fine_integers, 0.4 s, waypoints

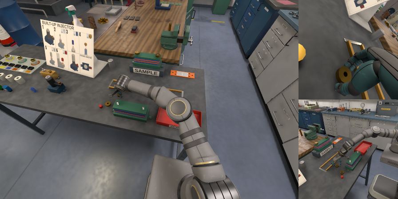R 489 485 15, 0 0 -100, 73 68 0, 39, tips 12 14 104, 18 65 105, 4 66 105. Base. Head 13 52. Camera 13 177 646, 60 14 -79, 23 -97 0
48858,48484,1495,12576,28772,-5,3888,1244,1384,10440,1797,6508,10537,375,6555,10484,0,0,0,2296,9100

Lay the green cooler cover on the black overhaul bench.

48906,48475,5681,14170,28018,-27,6308,1242,-70,10442,1797,7866,10537,379,7901,10485,-6,4,2,2325,9109
